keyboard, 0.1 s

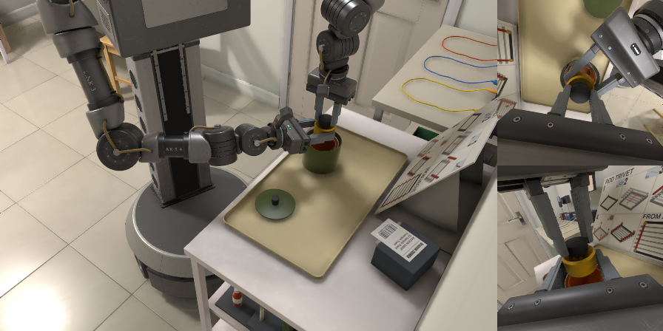R 195 725 906, 93 12 34, 35 0 -94, 54. L 198 687 906, 0 100 0, -80 0 60, 35. Base. Camera 1545, 0 69 73, 100 0 0

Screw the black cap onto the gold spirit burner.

R> x10 L> d1 e11 x35
